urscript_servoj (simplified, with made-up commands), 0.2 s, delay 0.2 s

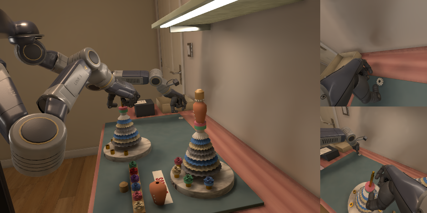R joints 39 56 -80 120 41 -75 69, 425 4 1032, -7 45 -89, 99 17 0, 26, tips 16 18 107, 16 75 108, 6 44 74, -10 40 66, -22 39 59. L joints 27 61 -62 44 26 -55 57, 717 302 886, 9 -13 -99, -82 -57 0, 22, tips 16 -21 107, 17 -72 108, 6 -43 74, -10 -40 66, -21 -40 59. Torso joints 630. Base. Camera 422 -805 1245, 16 95 -27, 98 -19 -7
right: servoj([0.6891, 0.9802, -1.3896, 2.0918, 0.7207, -1.3041, 1.2077])
right: rq_move(185)
right: set_thumb([0.016, 0.018, 0.107])
right: set_index([0.016, 0.075, 0.108])
right: set_middle([0.006, 0.044, 0.074])
right: set_ring([-0.010, 0.040, 0.066])
right: set_little([-0.022, 0.039, 0.059])
left: servoj([0.4768, 1.0674, -1.0876, 0.7621, 0.4604, -0.9681, 0.9953])
left: rq_move(198)
left: set_thumb([0.016, -0.021, 0.107])
left: set_index([0.017, -0.072, 0.108])
left: set_middle([0.006, -0.043, 0.074])
left: set_ring([-0.010, -0.040, 0.066])
left: set_little([-0.021, -0.040, 0.059])
set_torso([0.630])
set_base([0.000, 0.000, 0.0000])

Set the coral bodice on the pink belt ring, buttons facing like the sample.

right: rq_move(71)
right: set_thumb([0.016, -0.011, 0.123])
right: set_index([0.015, 0.105, 0.124])
right: set_ring([-0.010, 0.040, 0.065])
right: set_little([-0.021, 0.039, 0.059])
left: set_index([0.017, -0.072, 0.107])
